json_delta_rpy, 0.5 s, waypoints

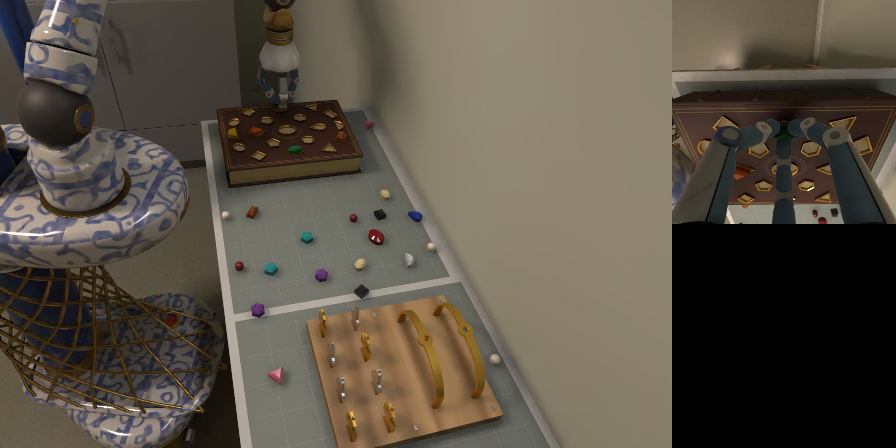R 374 350 80, 0 0 -100, 98 -20 0, 13, tips 0 -14 146, 12 7 146, -14 8 147. Base. Camera 545 -653 711, -1 70 -72, 99 8 7

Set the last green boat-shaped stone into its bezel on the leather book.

{"arm": {"position": {"x": 0.5, "y": -0.5, "z": -2.2}, "rotation": {"roll": 0.3, "pitch": 0.0, "yaw": 0.1}, "grip": 0.00, "thumb": {"thumb_x": 0.0, "thumb_y": 2.0, "thumb_z": -1.0}, "index": {"index_x": -2.1, "index_y": 0.9, "index_z": 0.0}, "middle": {"middle_x": 7.0, "middle_y": -5.0, "middle_z": -4.0}}, "base": {"forward": 0.3, "left": 0.3, "turn_left": 0.0}}
